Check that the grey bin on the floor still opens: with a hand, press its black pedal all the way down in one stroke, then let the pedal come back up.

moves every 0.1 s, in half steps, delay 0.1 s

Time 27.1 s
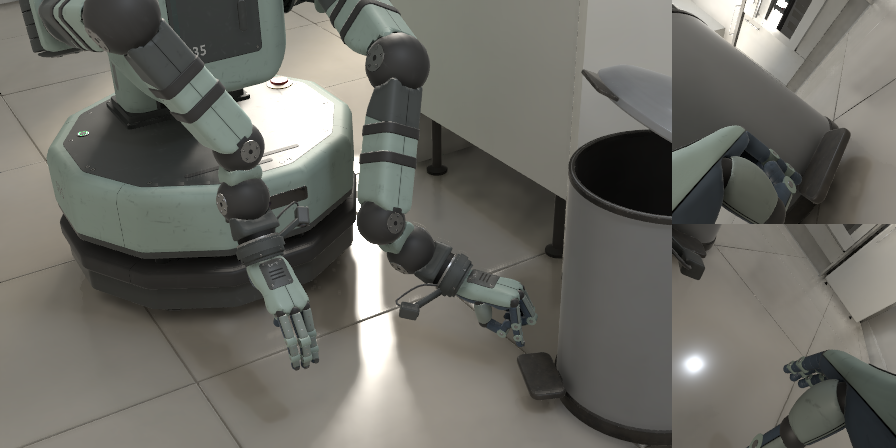C530 R477698518500600500548500412081t513490603i518589604m503590605r489590602e433589535 L555714534543589482420546538000t518463568i515462604m505463562r491466556e518625582

L472476594514522514500i500499501
L473484593513522513500i500499500
L478486583511520511500i500499500
L481488563510514510500
L485488545507510507500i500501500
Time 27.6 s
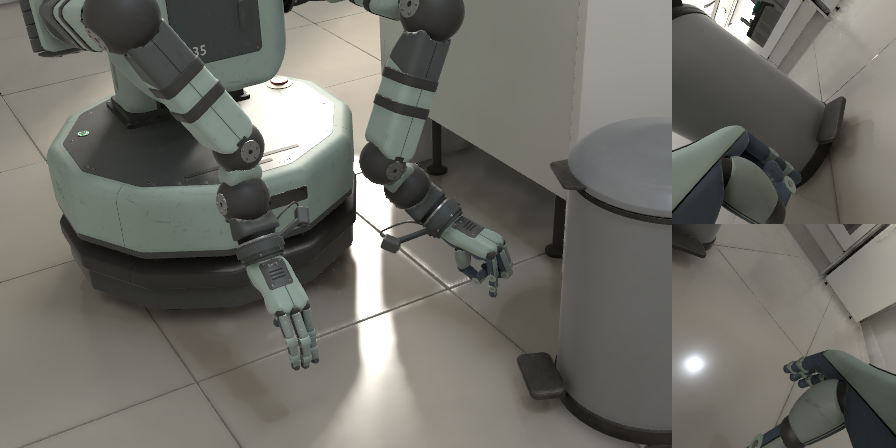C530 R477698518500600500548500412081t513490603i518589604m503590605r489590602e433589535 L548708556529594484425533557000t518463568i515461604m505463562r491466556e530608586

L491494525
Li500501500
Li500499500
hold
hold
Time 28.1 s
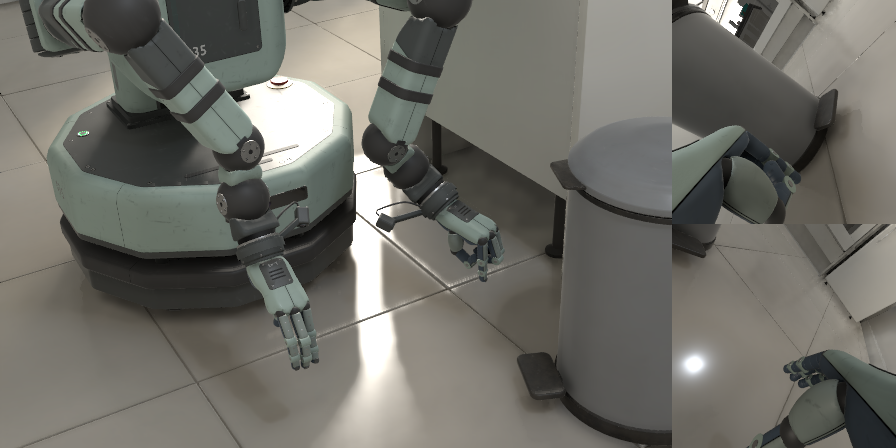C530 R477698518500600500548500412081t513490603i518589604m503590605r489590602e433589535 L546707562525596485426529561000t518463568i515461604m505463562r491466556e532605588

hold
hold
hold
hold
hold
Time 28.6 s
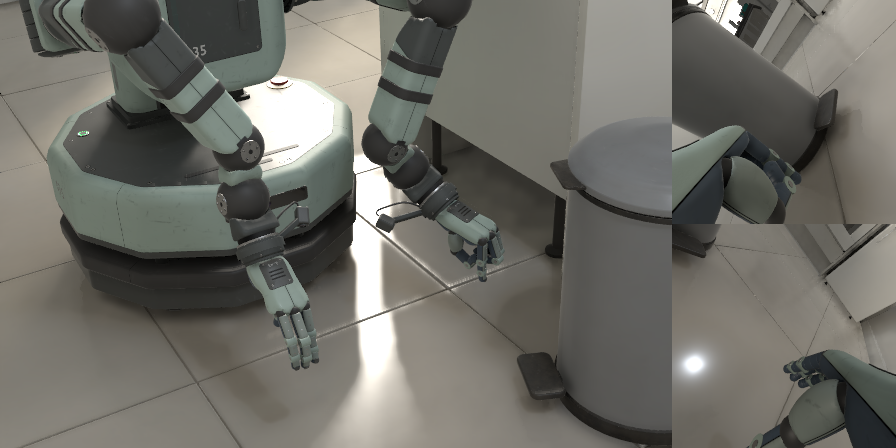C530 R477698518500600500548500412081t513490603i518589604m503590605r489590602e433589535 L546707562525596485426529561000t518463568i515462604m505463562r491466556e532605588

hold
hold
hold
hold
hold
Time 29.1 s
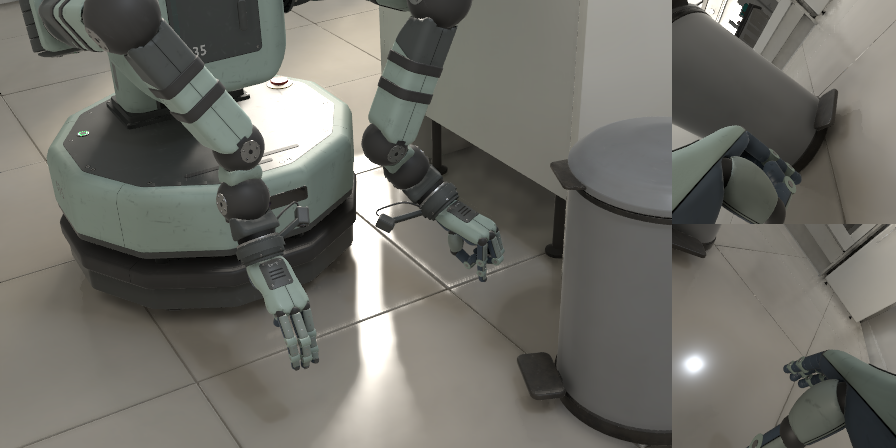C530 R477698518500600500548500412081t513490603i518589604m503590605r489590602e433589535 L546707562525596485426529561000t518463568i515462604m505463562r491466556e532605588

done
